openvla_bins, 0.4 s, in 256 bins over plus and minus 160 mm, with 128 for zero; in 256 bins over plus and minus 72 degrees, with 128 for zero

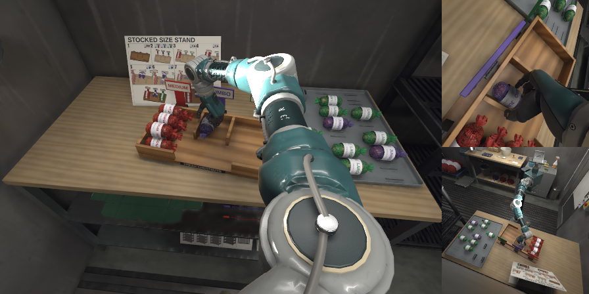R -51 -106 862, -40 55 73, 89 43 16, 39, tips 15 9 125, 14 84 125, 6 43 68, -10 42 59, -22 40 53. Base. Head -55 48. Camera 1471, 0 -67 -75

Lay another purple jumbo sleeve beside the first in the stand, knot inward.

135 121 112 128 120 117 103 128 128 128 129 129 128 128 128 130 128 127 130 128 127 130 128 128 128 128 128
